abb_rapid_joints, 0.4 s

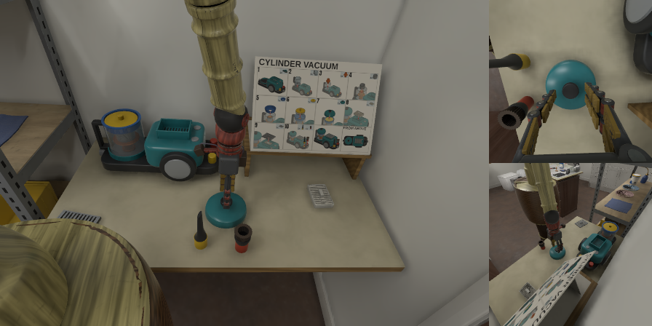R joints 38 34 44 83 -1 20 62, 444 -327 79, -2 1 -100, 99 -16 -2, 60. Torso joints 371. Camera -117 -231 703, 73 -18 -65, -18 -98 8
MoveAbsJ [38.3,33.7,44.1,82.9,-0.8,19.9,61.7], vmax, fine, tool0;
g_MoveTo 60.3;
Set_torso [371.2];

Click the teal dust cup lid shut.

MoveAbsJ [38.3,35.9,44.6,81.5,-0.4,18.4,61.3], vmax, fine, tool0;
g_MoveTo 20.3;
